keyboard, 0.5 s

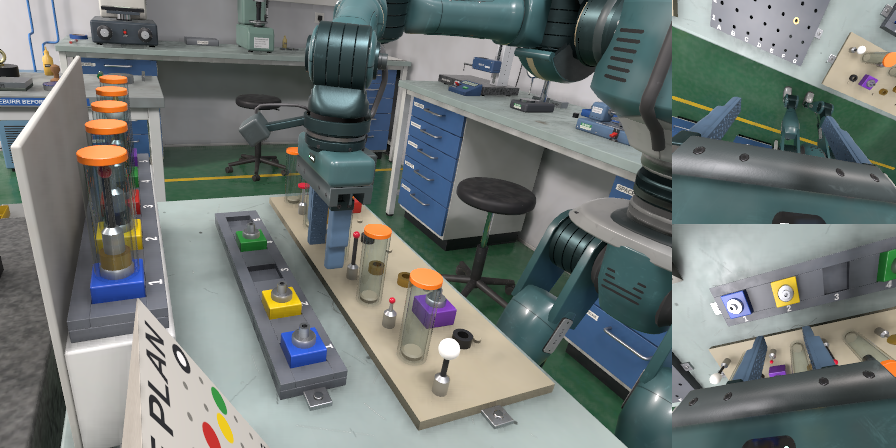R 9 254 485, -1 100 0, -36 0 93, 49. L 337 54 262, 0 100 0, -51 0 86, 110. Base. Camera 1213, 4 42 91, 100 -8 0

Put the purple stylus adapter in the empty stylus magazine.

R> d100 r28 w4 e2
